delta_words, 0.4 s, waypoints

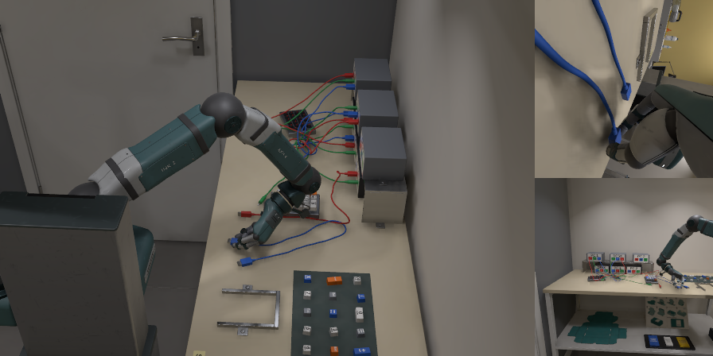R -73 1165 1280, -79 60 16, -19 1 -98, 7, tips 15 30 124, 15 61 125, 6 44 65. Base. Camera 1184, 0 60 80, 100 0 0

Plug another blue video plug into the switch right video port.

R right 16 up 38 away 6 cw 1 close 7t501508498i501492498m500501498
